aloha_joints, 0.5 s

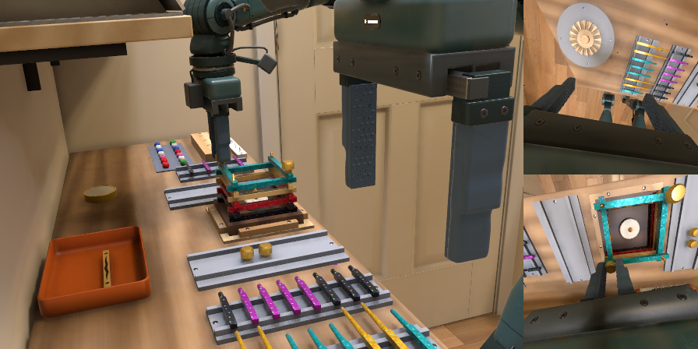R joints 94 45 -102 76 -85 82 -156, 550 -305 99, 0 0 -100, -10 100 0, 17. L joints 111 36 -110 82 -72 86 -138, 532 207 201, 0 0 -100, 0 -100 0, 110. Torso joints 367. Base. Camera 695 470 322, -25 -91 -32, -96 28 -6
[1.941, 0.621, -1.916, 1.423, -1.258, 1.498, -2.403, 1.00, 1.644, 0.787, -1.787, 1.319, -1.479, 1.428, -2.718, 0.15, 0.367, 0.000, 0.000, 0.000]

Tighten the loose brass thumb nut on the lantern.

[1.943, 0.621, -1.915, 1.421, -1.257, 1.500, -2.403, 1.00, 1.673, 0.783, -1.830, 1.319, -1.450, 1.409, -1.532, 0.08, 0.366, 0.000, 0.000, 0.000]
